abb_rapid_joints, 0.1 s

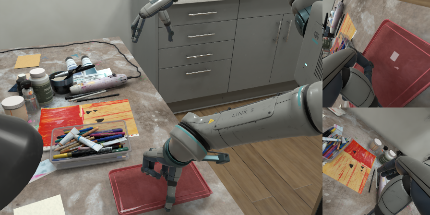R joints 151 43 37 105 -58 -54 50, 575 -166 246, 0 0 -100, 98 22 0, 93, tips 15 -10 122, 21 103 119, 4 105 123, -13 105 119, -28 101 98. L joints 137 54 18 110 -54 -26 -47, 528 250 20, 25 24 -94, -34 93 15, 88, tips 16 18 118, 19 -31 74, 4 -139 98, -8 -26 68, -19 -29 65. Torso joints 708. Camera 493 765 570, 5 -85 -53, -100 -6 0
T_ROB_R: MoveAbsJ [151.1,42.7,37.1,105.2,-58.0,-54.2,50.2], vmax, fine, tool0;
T_ROB_R: g_MoveTo 93.1;
T_ROB_R: Set_thumb [14.8,-9.7,122.0];
T_ROB_R: Set_index [21.3,103.4,119.1];
T_ROB_R: Set_middle [3.9,105.1,122.9];
T_ROB_R: Set_ring [-12.6,105.4,119.5];
T_ROB_R: Set_little [-28.4,101.5,98.4];
T_ROB_L: MoveAbsJ [136.8,54.3,18.2,110.2,-54.1,-25.5,-47.2], vmax, fine, tool0;
T_ROB_L: g_MoveTo 87.8;
T_ROB_L: Set_thumb [16.3,17.6,117.9];
T_ROB_L: Set_index [19.1,-31.4,73.7];
T_ROB_L: Set_middle [3.7,-138.8,98.1];
T_ROB_L: Set_ring [-8.0,-26.2,67.9];
T_ROB_L: Set_little [-18.7,-28.6,64.9];
Set_torso [708.1];

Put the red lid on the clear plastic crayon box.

T_ROB_L: MoveAbsJ [138.7,55.1,20.6,109.5,-50.2,-29.7,-47.9], vmax, fine, tool0;
T_ROB_L: g_MoveTo 86.7;
T_ROB_L: Set_thumb [11.3,20.6,117.9];
T_ROB_L: Set_index [19.1,-31.4,73.6];
T_ROB_L: Set_middle [3.9,-131.7,102.3];
T_ROB_L: Set_ring [-8.8,-26.2,68.6];
T_ROB_L: Set_little [-17.1,-28.9,64.4];
